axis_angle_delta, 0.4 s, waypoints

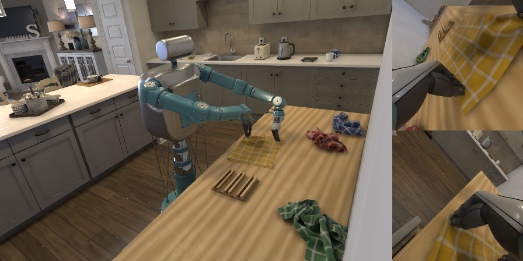R 429 173 877, 1 -3 -100, -13 99 -3, 0, tips 14 42 125, 21 49 125, 4 46 126. L 618 187 876, 15 4 -99, -13 99 2, 0, tips 14 -42 126, 21 -50 125, 4 -49 126. Base. Camera 1045 -1140 1616, -56 71 -43, 81 57 -11

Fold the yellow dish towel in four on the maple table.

right position: 0.0 0.0 0.6; rotation: -1.00 -0.08 0.01 0.8; gripper: 4.0; thumb: 0.1 -2.4 0.0; index: 0.0 2.4 0.1; middle: 0.0 3.0 0.0
left position: 0.0 0.1 0.2; rotation: -0.39 0.92 0.01 1.4; gripper: 3.8; thumb: 0.1 2.2 -0.1; index: 0.0 -2.8 0.0; middle: 0.0 -2.6 0.0
